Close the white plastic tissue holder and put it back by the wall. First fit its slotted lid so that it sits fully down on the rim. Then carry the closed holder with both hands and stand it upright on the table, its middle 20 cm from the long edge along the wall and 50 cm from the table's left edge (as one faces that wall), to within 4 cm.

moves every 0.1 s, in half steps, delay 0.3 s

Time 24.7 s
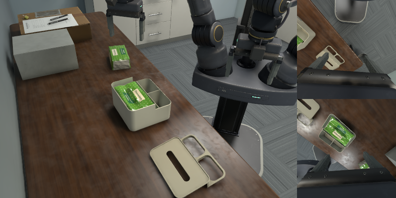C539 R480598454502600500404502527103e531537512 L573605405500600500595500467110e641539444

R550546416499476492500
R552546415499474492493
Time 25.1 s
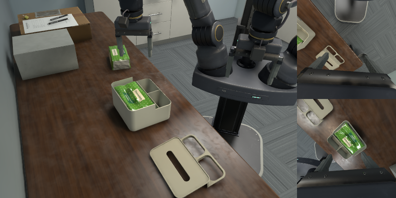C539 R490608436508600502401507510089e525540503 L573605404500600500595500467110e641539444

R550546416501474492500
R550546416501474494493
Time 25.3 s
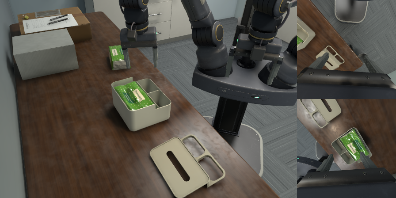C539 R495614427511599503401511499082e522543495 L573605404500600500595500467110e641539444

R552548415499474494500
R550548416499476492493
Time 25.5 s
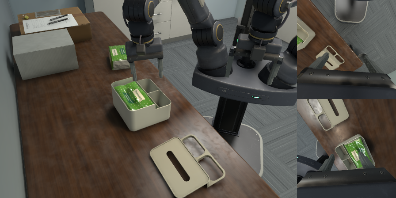C539 R500619418513599505401514490075e519546488 L573605405500600500595500467110e641539444

R548550418501478492500
R550554418501478494500
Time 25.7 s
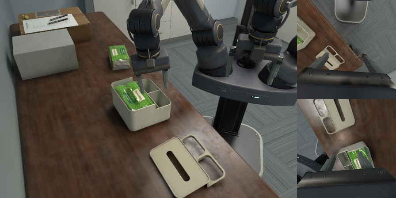C539 R506624408515599506403516480068e518551479 L573605404500600500595500467110e641539444

R552556420499480494500
R549558426498484496500
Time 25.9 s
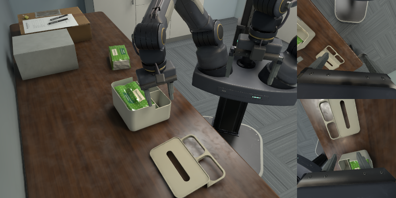C539 R511630399518598508406519472061e517556470 L573605405500600500595500467110e641539444

R547560430498488498500 L502498502
R548562434498492498500
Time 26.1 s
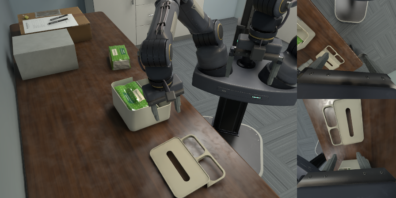C539 R516636390520598510409522465061e518563461 L573605404500600500595500467110e641539444

R539554447500496498500
R525538466500498500500
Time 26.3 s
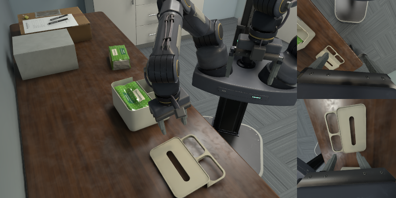C539 R521643383520597510411523460061e520570453 L573605405500600500595500467110e641539444

R516522483
R507508495
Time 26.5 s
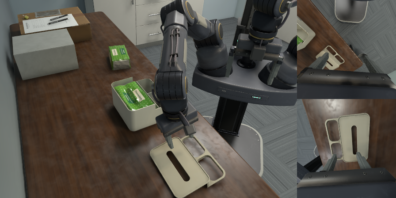C539 R525649376521597511412524459061e523576446 L573605404500600500595500467110e641539444

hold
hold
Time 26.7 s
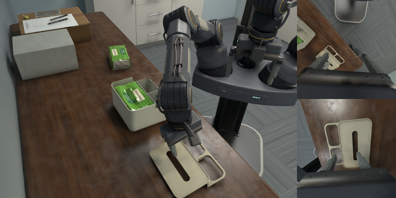C539 R527652374521597511412524458061e524579444 L573605404500600500595500467110e641539444

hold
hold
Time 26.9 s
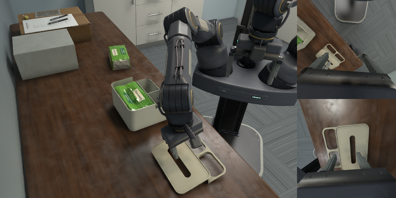C539 R527652374521597511412523458061e524579444 L573605405500600500595500467110e641539444

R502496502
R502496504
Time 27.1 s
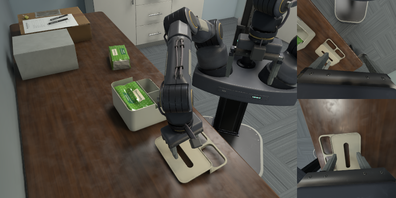C539 R527652374521597511412523458061e524579444 L573605404500600500595500467110e641539444

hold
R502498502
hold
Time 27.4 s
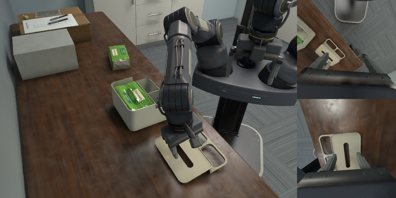C539 R527652374521597511412523458061e524578444 L573605404500600500595500467110e641539444

hold
R505498509
R508500521
R513500535498500500500
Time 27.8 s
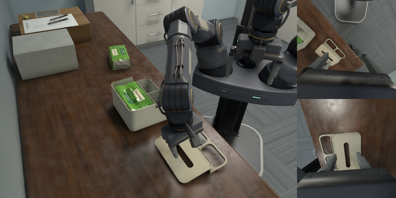C539 R527652374521597511412523458061e524578444 L573605404500600500595500467110e641539444

R518500548
R518500548
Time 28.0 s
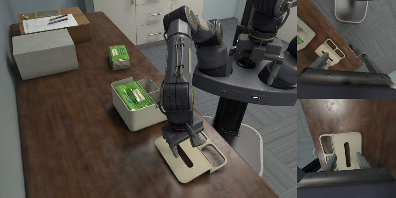C539 R528652376521597511412523458061e524576446 L573605404500600500595500467110e641539444

R517500538
R510500521
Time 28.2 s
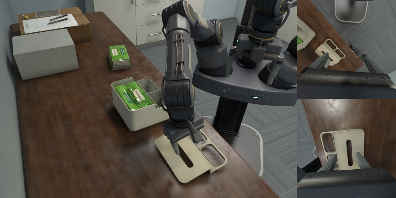C539 R530652381521597510412523458061e522572450 L573605405500600500595500467110e641539444

hold
R502498502
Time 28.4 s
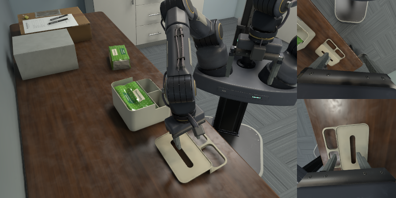C539 R531652385521597510412523458061e521568453 L573605405500600500595500467110e641539444

hold
R502498502
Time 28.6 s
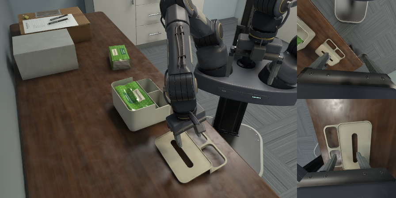C539 R532653386521597510412523458061e521568454 L573605404500600500595500467110e641539444

R502506502498500500500
R506518503
R508530505
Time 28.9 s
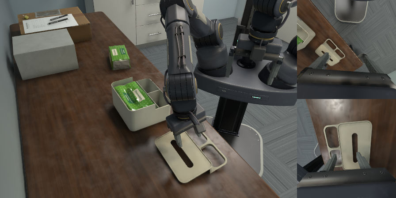C539 R532653386521597510412523458061e521568454 L573605404500600500595500467110e641539444

R510538505
R509540507e491520491
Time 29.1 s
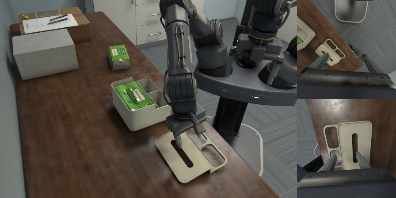C539 R532654386521597509412523458061e521568454 L573605405500600500595500467110e641539444

R510538505
R510532505
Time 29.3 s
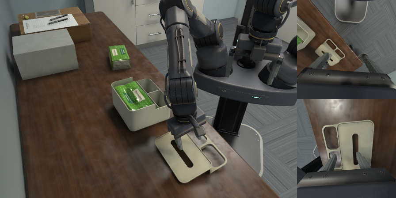C539 R533659386521597509412523458061e520569453 L573605404500600500595500467110e641539444

R510526505
R506516503
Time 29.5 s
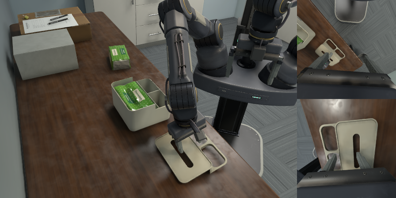C539 R534663387521597509412523458061e519571452 L573605404500600500595500467110e641539444

hold
hold
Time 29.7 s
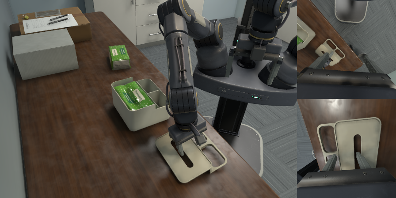C539 R535666387521597509412523458061e519572451 L573605404500600500595500467110e641539444

R502498502500498498493 L502500502500500500460
L500504504504496502460
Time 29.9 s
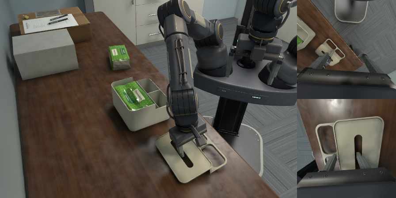C539 R535667387521597510412523458061e519573451 L573605404500600500595500467110e641539444

R502498502500500500500 L495508508510490505460
L491514511515486507500
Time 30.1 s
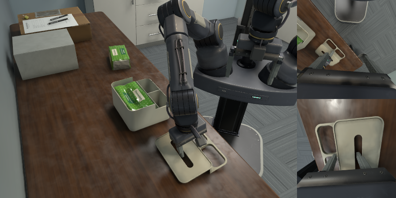C539 R535667387521597510413524458061e519573451 L573605405500600500595500467110e641539444

L485520515521480510460
R500498500500500500493 L482524516525476512462
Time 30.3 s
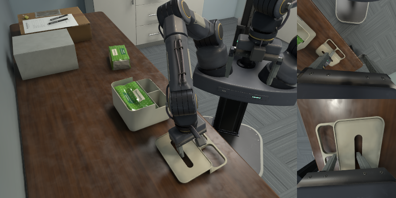C539 R535667387522597510413524457060e519573451 L573606405498600503596502471108e641539443

L480526518529474513500
R502498502500500500493 L480528518531474515500
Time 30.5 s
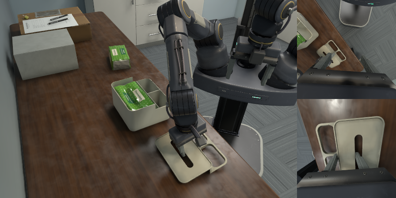C539 R535667387522597510413524458054e519573451 L571608407494599511597508478079e641540441

R502496502 L480526518529474515500
R502482502500500500493 L480526518529472513500
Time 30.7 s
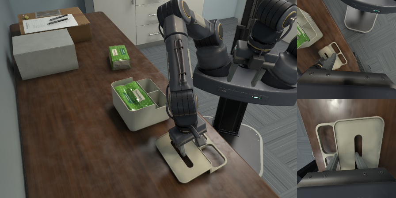C539 R535667387522597510413524458050e519573451 L569611408488597521598514489055e640541439

R500464502500500502500 L478524518529472513500
R495438508498500504500 L478526518529472515500
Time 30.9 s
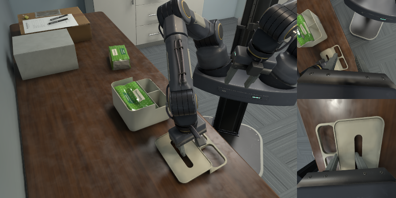C539 R535667387522597510413524458050e519573451 L566615410481594530598520501055e641542436

R491418513495498506500 L478526516529472515500
R484404521495498510500 L480524516529474515500
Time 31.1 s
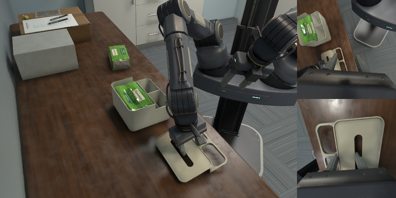C539 R535664387521597510413523458050e519571452 L564617412473589537596524513055e641544434

R477402528495498512500 L478524516529474515500
R468410539495498512500 L479524514529472513500
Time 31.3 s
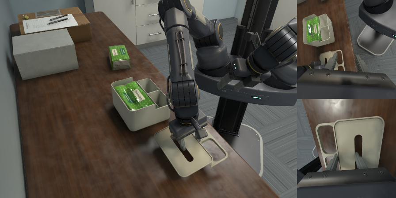C539 R533655389519598508412521457050e520566456 L561620413464583543593527525055e642545431

R459424552495498512500 L479524514529472513500
R450442566495498512500 L479522514531472515500
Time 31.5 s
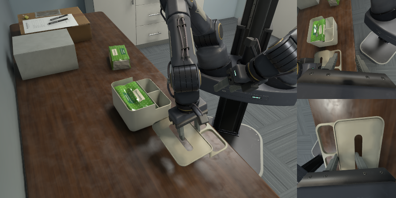C539 R531645391515599506412516456050e521559461 L559623415456576548588528537055e644547428

R445462575497498510500 L479522512529474515500
R440480579497498508500 L479524510529474513500
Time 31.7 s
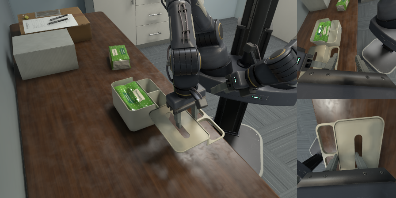C539 R527637397511599504412511455050e522554469 L556626416447568551583527550055e644548426

R438492583497500506500 L479524510529472513500
R438498585497500506500 L479522512529472515500
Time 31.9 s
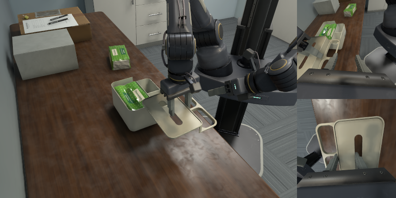C539 R521632404507600503412507454050e521549477 L554628418439559552576525560055e646551422

R440500583 L479520510529472515500
R440502581500500504500 L481522508529472513500
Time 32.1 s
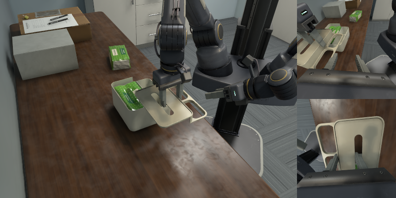C539 R514632413505600501411505454050e521546485 L551631419431551552568521570055e647554419

R440504581500500504500 L481522508529474513500
R445506577500498504500 L483520508525476512500
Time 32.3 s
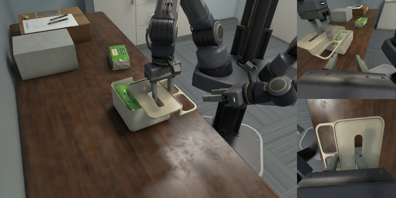C539 R507632422503600501412503454050e521543493 L549633420423541549559516579055e648558415

R451508572 L485518507523478512500
R463508553500500502500 L489512505517484510500
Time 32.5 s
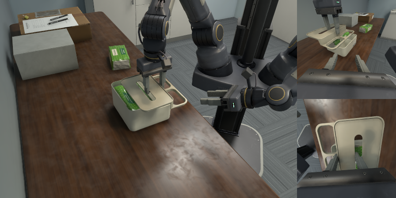C539 R500633431502600500411502453050e522542498 L546636420417532545550510586055e650563410

R477506536 L494508503512490505500
R488502517
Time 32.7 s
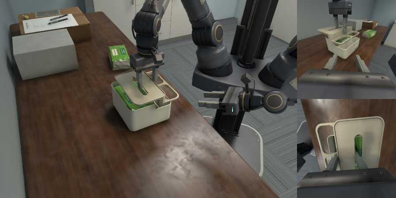C539 R495634438501600500412501453050e523541503 L545638421412525540543504590055e651568406

hold
hold
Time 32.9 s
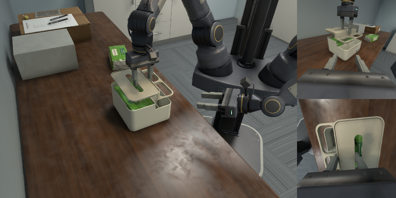C539 R492635442501600500412501453050e524540505 L544639421410521538539500592055e652571404

hold
hold
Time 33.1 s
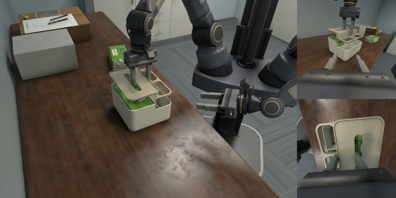C539 R491635443501600500412501453050e524540505 L544639421410521538538500592055e652572404

hold
R504498500 L504498502
hold
L502498502
L502498502
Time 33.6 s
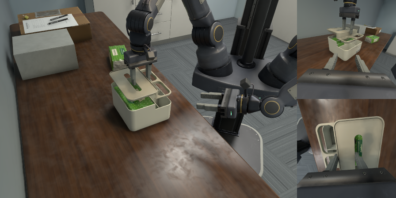C539 R491635443501600500412501453050e524540505 L544639421410521538538500592055e652571404

hold
R502500502
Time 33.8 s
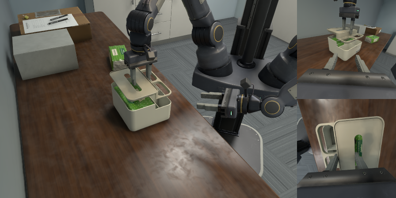C539 R491635443501600500412501453050e524540505 L544639422410521538538500592055e652571404

R504512502
R506526503498502500500
R504532500
R502530500
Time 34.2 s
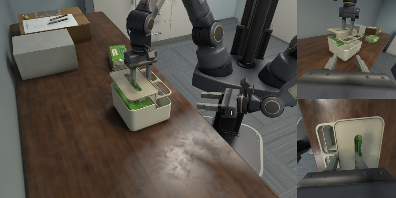C539 R491636443500600500412501453050e523540504 L544639422410521538538500592055e652571404

R502526502
R502524502
